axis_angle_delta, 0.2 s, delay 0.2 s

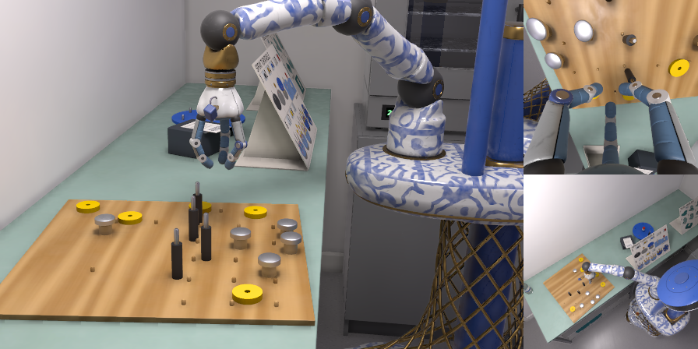R 484 433 153, 0 1 -100, 86 -51 -1, 29, tips 0 -22 146, 19 11 146, -19 11 147. Base. Camera 256 1628 530, 11 -94 -32, -99 -13 2

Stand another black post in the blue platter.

position: 0.0 0.1 0.0; rotation: -1.00 0.04 0.09 0.1; gripper: 2.9; index: 0.0 0.0 0.0; middle: -0.1 0.1 0.0
base: 0.0 7.5 0.0
